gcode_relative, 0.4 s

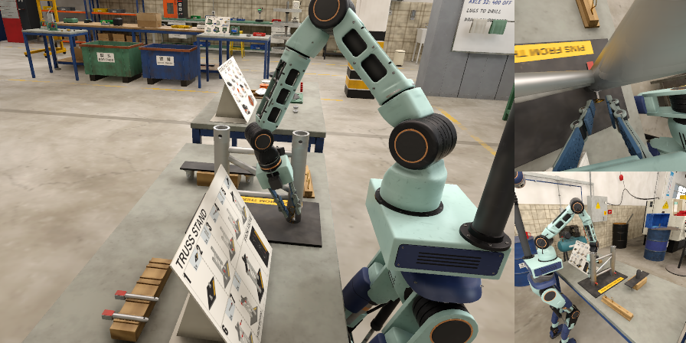R 293 -219 81, -37 -23 -90, -93 2 37, 27. Base. Camera 322 783 671, 7 -90 -42, -99 -10 4

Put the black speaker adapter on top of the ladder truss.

G91 G1 X2.4 Y1.7 Z7.6 A0.0 B0.0 C0.0 S33.0
